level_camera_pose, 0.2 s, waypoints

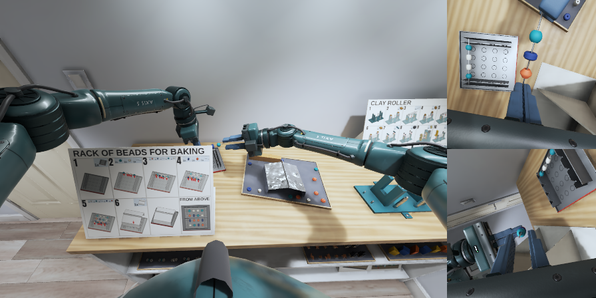R 15 379 468, -91 34 23, 32 94 -13, 22. L -94 401 465, 21 98 3, 11 0 -99, 1. Base. Camera 571, 0 65 76, 100 0 0
R504595367409534523532594487022 L477600366521598503511500401001 B500500500

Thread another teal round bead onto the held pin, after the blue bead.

R509593363416547527544588483022 L476600366521598503511500401000
